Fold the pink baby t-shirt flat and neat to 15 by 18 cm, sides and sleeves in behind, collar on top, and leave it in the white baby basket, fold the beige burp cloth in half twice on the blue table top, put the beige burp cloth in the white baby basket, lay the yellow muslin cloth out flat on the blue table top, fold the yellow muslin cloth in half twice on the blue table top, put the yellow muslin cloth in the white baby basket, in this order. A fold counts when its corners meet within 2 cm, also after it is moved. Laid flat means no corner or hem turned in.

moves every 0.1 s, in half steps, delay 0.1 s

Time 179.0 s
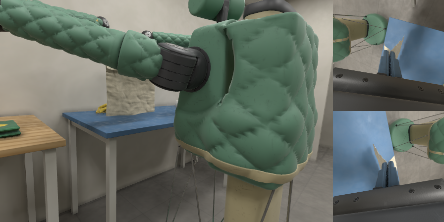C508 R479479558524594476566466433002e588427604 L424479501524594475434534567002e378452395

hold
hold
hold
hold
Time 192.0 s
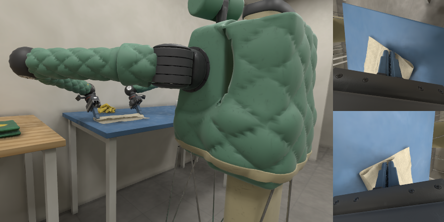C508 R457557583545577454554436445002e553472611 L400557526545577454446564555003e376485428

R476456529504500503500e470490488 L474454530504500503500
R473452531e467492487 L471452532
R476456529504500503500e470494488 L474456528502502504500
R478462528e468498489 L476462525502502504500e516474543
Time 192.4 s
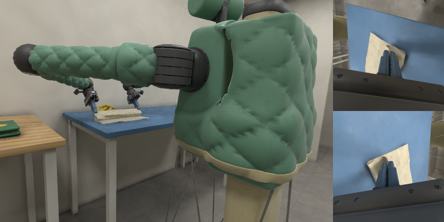C508 R451548589543578456555438444002e550467609 L394548533544578456445562556002e377481433

R479466526504500503500e467502487 L478466524502500504500e514462542
R480470523e465504488 L478468524504500503500e514474540
R482472522504500503500e465504488 L479472521504500503500
R485480516 L485480514502500504500
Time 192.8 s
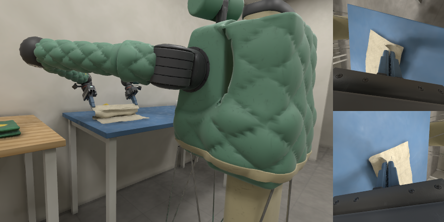C508 R446541595542580457556440443002e546465608 L389541539542580457444560557002e379474437

R492486511 L491486509
R504498498 L502496499
R515508489499500498500 L512506488497500499500
R524518480496500497500 L521518479496500495500
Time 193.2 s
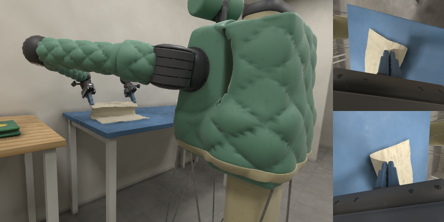C508 R445540596541580458556441442002e546465608 L388540540541580458444559557002e379473438

R526524476494500496500 L526524475496500495500
R525528477495500494500e488524499 L526528475496500495500
R519528480495498494500 L518528478496500495500
R514524487496498495500 L511524486496502495500
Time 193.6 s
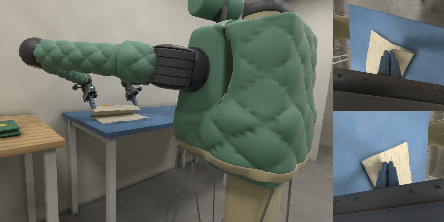C508 R449546592544577455554437445002e548468609 L392546535544578455446563555002e378477435

R508522494496500497500 L507522492496500497500
R505520497 L506520495496500497500
R505518497499500498500 L505518496496500497500e507516528
R505516497498500496500 L503518496497500499500e507516528
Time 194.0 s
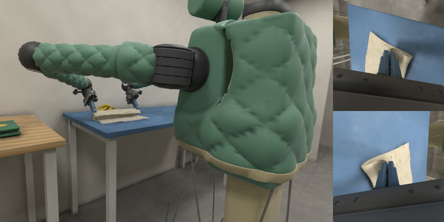C508 R451552590546575453553434446002e547471609 L394552534547575453448566553003e378480436

R504518498 L501516497
R502518499 L501516497
R502516499 L502516499
R503512501 L502514499
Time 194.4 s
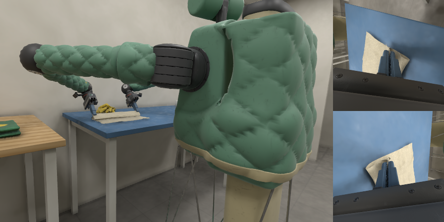C508 R451556590547574452552433447002e546474609 L394555534547574452448567553003e378482437

R504508500 L501510497
R505504497 L505504496
R506500495 L506500495
R509498491e487508495 L509498491
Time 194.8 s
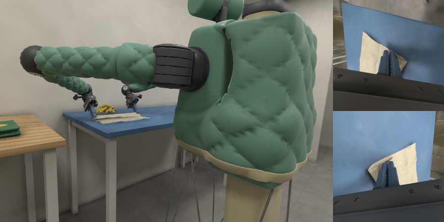C508 R451558590547574452552433447002e546475609 L394558533547575453448567553003e378483436

R515498489e492506497 L512496488
R515496486e495506498 L515496484
R517496485 L516496483
R520498482 L517498481
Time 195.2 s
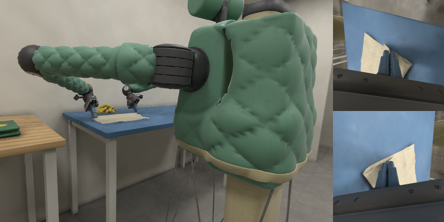C508 R453558587547574452552433447002e549474610 L396558531547575453448567553003e377483433

R520498482 L519498480
R520498482 L519498480
R522496481 L519498480
R520496482e500504500 L520496482
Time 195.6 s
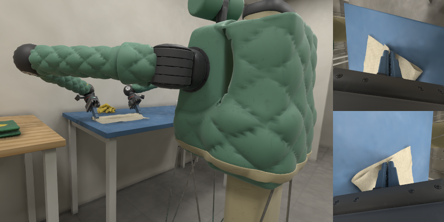C508 R458558583547574452552433447002e553474611 L401558526547575453448566553003e376483429

R519496484e500504500 L518496482
R516498488e493508499 L515496484
R515500489 L514498487
R511498490 L509498491
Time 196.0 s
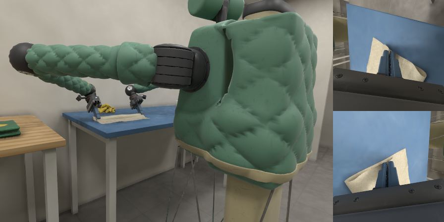C508 R461558580547574452552433447002e555472612 L404558523547575453448567553003e375482426

L506496495
R504498498
R504498498
hold
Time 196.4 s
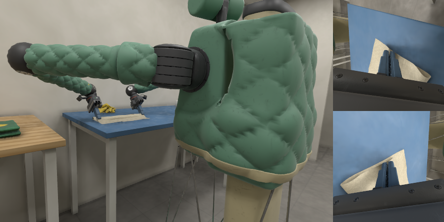C508 R462558579547574452552433447002e556472612 L405558522547575453448567553003e375482426

hold
R502498499504500503500 L501498497502502504500e503500516
R504498498508500507500 L503498496506502508500e502498508
R505498497513500514500 L504498498513500514500
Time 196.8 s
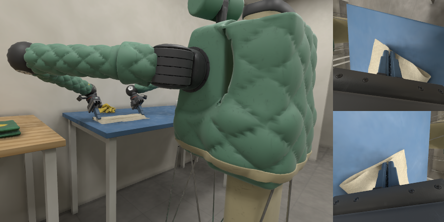C508 R462558579545577454553436445002e557471612 L405558522544577454446564555003e375481425

R505500497518500520500 L504498498519500517500
R505498497522500523500 L503498496523500520500
R505500497525500524500e519480502 L505500496525500524500e498486477
R504502498525500524500 L503500496525500524500
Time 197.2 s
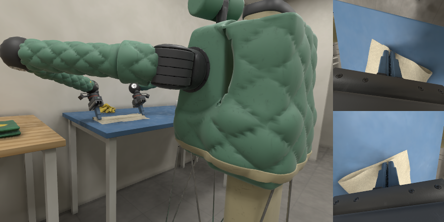C508 R463559578532589467562454436002e564466614 L405559522532589467438546564002e374478417

R504500498525500524500 L503500496525500524500
R505502497524500522500 L503502496523500525500
R505500497524500522500e515482499 L504502498522500523500
R505502497520500519500 L504502498520500519500
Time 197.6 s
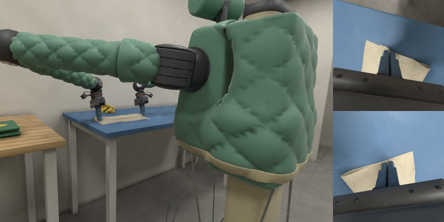C508 R463559577514598485568480430002e571461614 L406560521514598486432520570002e374475409

R504502498517500516500 L503502496517500516500
R504504498515500513500 L501502497513500514500
R502502499512500512500 L501502497510500513500
R503502501511500510500 L503504496510500511500
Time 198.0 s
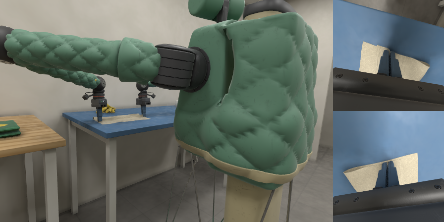C508 R463560577505600494570492429002e574459614 L406560521505600494430508571002e373475405

R504502500511500508500 L504502498509500509500e499502498
R504502498507500506500 L502500499508500507500
R504500498504500505506 L502500499504500505506
L503500496
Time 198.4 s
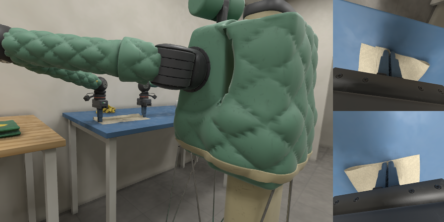C508 R464561577500600499570500428002e575458614 L406561521501600500430501572007e373474403

R504500498501500502509 L505498496501500502505
R505500496 L505500496
R506498495500500500505 L505498496500500500505
R506498495 L506498495
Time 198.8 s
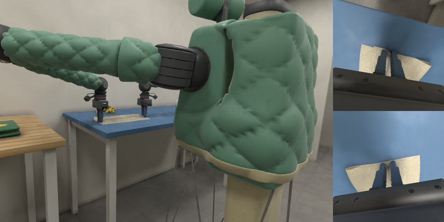C508 R464561576499600500570500428016e576458614 L407561520500600500430500572016e373474402

R506500495500498500505 L506498495500500500505
R506498495 L506498495
R506498495500500500505e488498497 L506498495500500500505
R506500495e488498497
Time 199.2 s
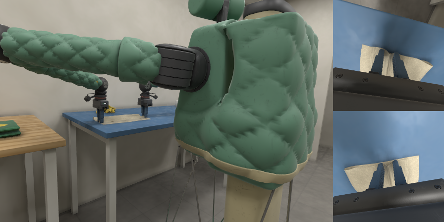C508 R465561575500600500570500429026e576457614 L408561519500600500430500572026e373475401

R505498496500500500505e488506499 L505498496498500501505
R505498496e492510502 L506498495
R506500495500500500504e492510502 L507498497500500500504
Re492510502 L506498495
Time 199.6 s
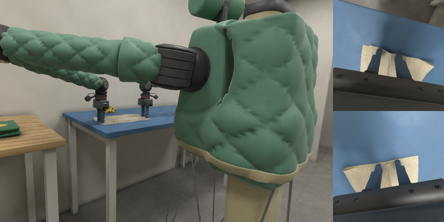C508 R466561574500600500570500429035e576457614 L409561518500600500430500572035e373474401

R507498497500500500505 L506498495500500500505
R506498495 L505498496
R506500495 L505498496
hold
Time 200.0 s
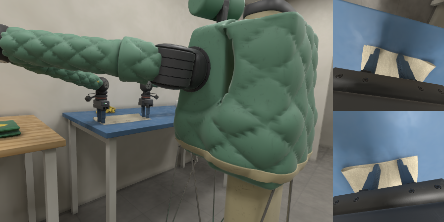C508 R467561574500600500570500429039e577457614 L409561517500600500430500572040e373474400

hold
hold
R502494499 L503494501
R502488499 L502486499
R502478499 L502478499
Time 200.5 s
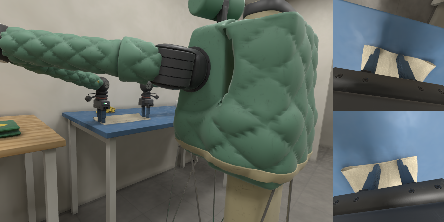C508 R467560574500600500570500429040e577457614 L409560517500600500430500572040e373474400

R502472499 L504472498
R502470499 L504470498e502488508
R502472499 L503472501
R500478500500498500500 L505476502501502502500
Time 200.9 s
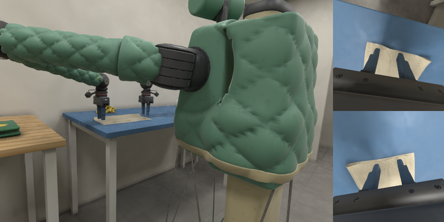C508 R467554574500600500570500429040e579455614 L410554517500600500430500572040e374471399

R496482500499494498503 L507480501501508502503
R487482500499486498500e476498496 L512482506501514502500
R479482501499478498500e471500496 L517482507501520502506
R472484502496472497503e465506497 L524482509504528503500
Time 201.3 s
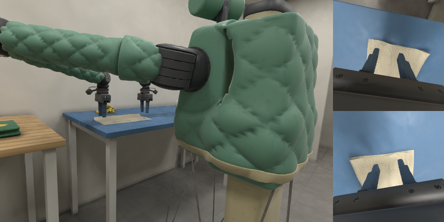C508 R464551574501600499577499436043e576453613 L412551518499600501438499578046e374470401

R470484501495470498506 L528484511504532503500
R467484500496466500500 L528486513502534504500
R468488502497466499500 L530488512503534505505
R467488500496466497500 L530488512503534505500e502494528
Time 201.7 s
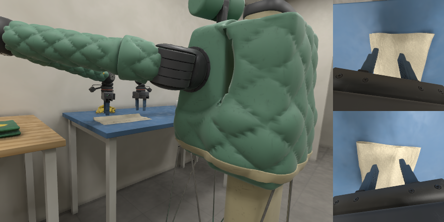C508 R455548574504600496592495461049e570454612 L418548521496600504463495593051e374468404

R468490498495466498505 L528488513503534505503e503492530
R468490498496466500500 L527490514502534504500
R468492498496466500500e457516494 L528490513500534504500
R470494497496466500500e456514492 L528494513501534506500
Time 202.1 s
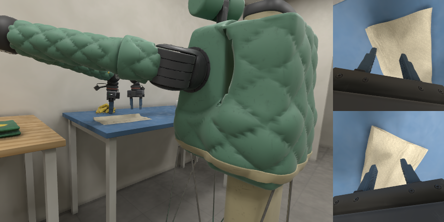C508 R448547574506600493599493486054e563456611 L424547525494600506488493599054e375466409

R469494495496466500504e456516492 L529494515501534506504
R469496490496466500500 L528496518500534504500
R470498488494466501500 L526498518500534504500
R472502487495466503500 L526502518500532504500
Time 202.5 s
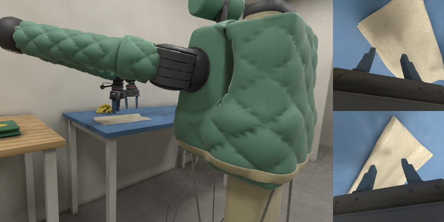C508 R441547572508599491599492509058e555459610 L429547528492599508512493599058e375465415

R469502486496466502504 L527502520500534504504
R470504483496468502500e452520487 L529502519500534504500
R470506483495468503500e455524488 L528504518501534506500
R470504483495466503500e455528488 L529506519499534507500
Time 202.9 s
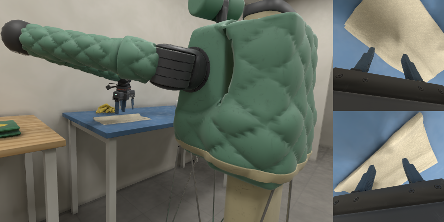C508 R434548569510599490594495535062e548462608 L435548532490599510537494593062e376465422

R469506482495466503503e454528487 L527506520498534505503
R469506482495466503500e453526485 L527506520498534505500
R469506482495466503500 L527508520498532505500
R473504484495470503500 L525506519498528505500e510500540
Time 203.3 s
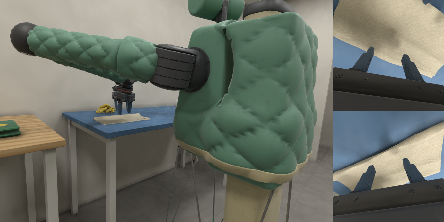C508 R427550565511599489581498558065e540466605 L440550537489599511560498580065e378465430

R478506486496476502500 L523504516500526504500
R486504489496482502500 L518502509500518504500
R492500493498488501500 L512502506499510503500
R496498497 L506500504500506500500
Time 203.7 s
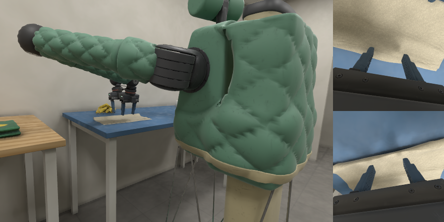C508 R423551563512598488571500570065e535469604 L444552540488598512571500570065e380464435

L503498501500502500500
hold
hold
R504502498501500502500 L502502499499500498500
R504506498503500505500 L502508499496500497500
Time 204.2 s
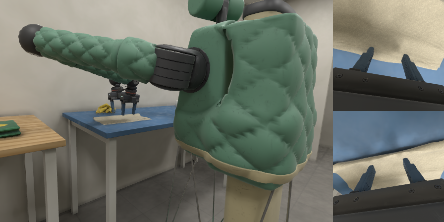C508 R422552563512599488571500570065e535469603 L444552540488599512572500570065e380464435

R504512498505500506500 L502514499493500494500
R504516498508500507500e496510500 L502516499492500493500
R505518496507500506500e492506497 L502518499495500494500
R505516496504500505500 L502516499496500497500
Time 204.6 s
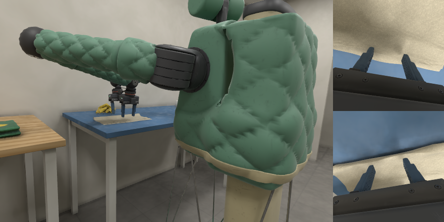C508 R423555562508599492571500570065e536469604 L443555540492599508572500570065e379467436

R501512497 L502514499
R503510501 L502510499499500498500
R503510501 L502508499
R502510499 L502508499
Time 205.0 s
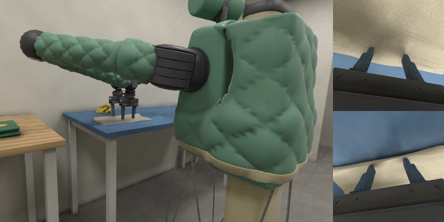C508 R423559562506600493571500570065e536470604 L443559540494600506572500570065e379470436

R504508498 L503506501
R504506498 L503504501
R502504499 L502502499
L502502499
